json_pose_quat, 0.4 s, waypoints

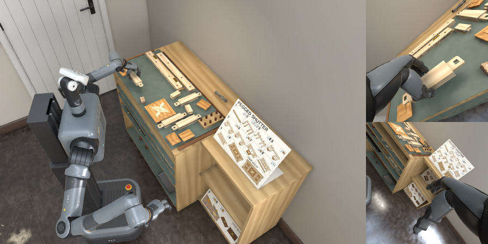R 373 -449 1005, 1 -1 -100, 70 72 0, 96, tips 17 -13 122, 29 106 123, 6 107 125, -18 107 121. L 281 597 931, -1 0 -100, -89 -46 0, 37, tips 17 -19 123, 26 -72 125, 6 -72 125, -13 -42 57. Base. Camera 435 -1007 2294, 8 64 -76, 99 -12 0
{"right": {"position": [0.373, -0.449, 1.005], "rotation": [0.007, 0.375, 0.927, -0.002], "gripper": 0.096, "thumb": [0.017, -0.013, 0.122], "index": [0.029, 0.106, 0.123], "middle": [0.006, 0.107, 0.125], "ring": [-0.018, 0.107, 0.121]}, "left": {"position": [0.281, 0.597, 0.931], "rotation": [0.001, -0.854, 0.521, 0.004], "gripper": 0.037, "thumb": [0.017, -0.019, 0.123], "index": [0.026, -0.072, 0.125], "middle": [0.006, -0.072, 0.125], "ring": [-0.013, -0.042, 0.057]}, "base": [0.000, 0.000, 0.000]}

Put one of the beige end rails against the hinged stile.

{"right": {"position": [0.373, -0.450, 1.005], "index": [0.029, 0.106, 0.124]}, "left": {"rotation": [0.003, -0.854, 0.521, 0.000], "gripper": 0.023, "thumb": [0.019, -0.045, 0.117], "index": [0.025, -0.060, 0.122], "middle": [0.006, -0.059, 0.120]}, "base": [0.000, 0.000, 0.016]}
